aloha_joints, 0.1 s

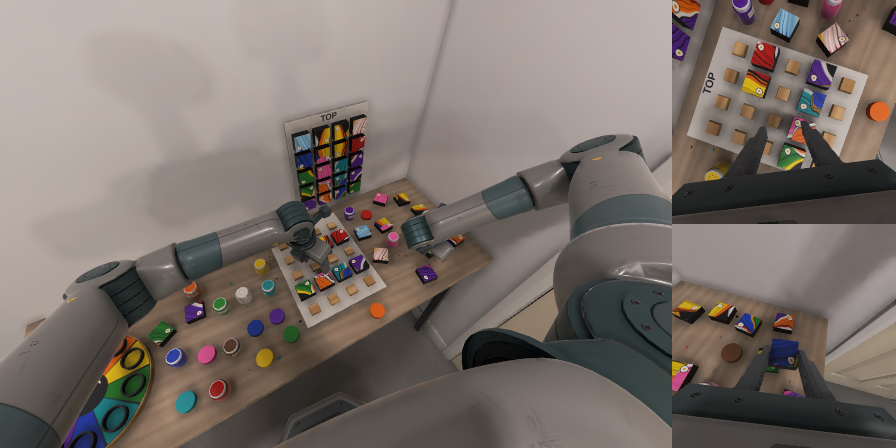R joints 73 62 -121 118 -146 92 -28, 447 -532 896, 16 -65 -75, -97 -24 0, 49. L joints 60 5 -87 91 -126 80 29, 534 -138 898, 11 -18 -98, -84 -55 0, 63. Torso joints 864. Base. Camera 128 -33 1585, 59 -25 -77, -39 -92 0
[1.053, 0.084, -1.527, 1.588, -2.193, 1.388, 0.508, 0.49, 1.269, 1.080, -2.108, 2.062, -2.552, 1.605, -0.484, 0.38, 0.864, 0.000, 0.000, 0.000]

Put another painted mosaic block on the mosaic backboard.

[1.018, 0.246, -1.479, 1.728, -2.255, 1.446, 0.760, 0.49, 1.251, 0.946, -2.057, 2.043, -2.468, 1.695, -0.414, 0.31, 0.864, 0.000, 0.000, 0.000]
